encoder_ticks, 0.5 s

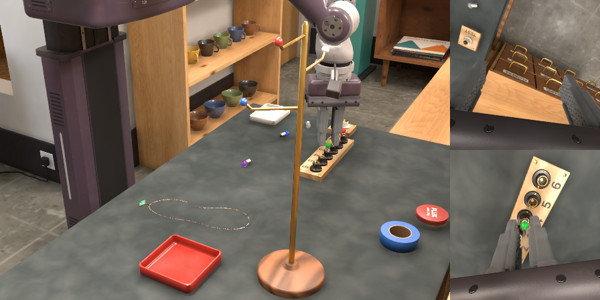R joints -6 77 6 46 0 51 -116, 610 -133 56, 1 0 -100, -85 -53 0, 15. L joints -5 37 19 78 1 46 20, 528 150 202, 0 -1 -100, -28 96 -1, 94. Torso joints 779. Camera 945 -1073 526, -46 76 -45, 86 51 -1
1981,2924,2114,2572,2044,2624,727,15,1997,2471,2261,2935,2057,2571,2276,94,779

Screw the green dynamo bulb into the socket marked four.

1983,2938,2115,2557,2049,2625,150,15,1997,2471,2261,2935,2057,2571,2276,94,779
